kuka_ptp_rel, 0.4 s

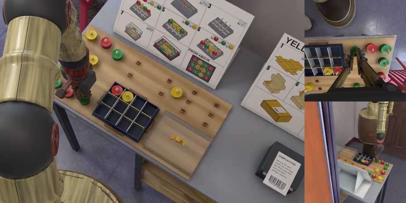R joints -11 29 53 85 -1 12 32, 493 89 48, 1 0 -100, 34 94 0, 9. Torso joints 410. Camera 2 -177 1347, 37 3 -93, 20 -98 5

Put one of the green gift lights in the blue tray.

PTP_REL {A1 0.14, A2 -1.86, A3 -0.52, A4 1.53, A5 0.16, A6 0.92, A7 -0.32}
GRIP(6.6)
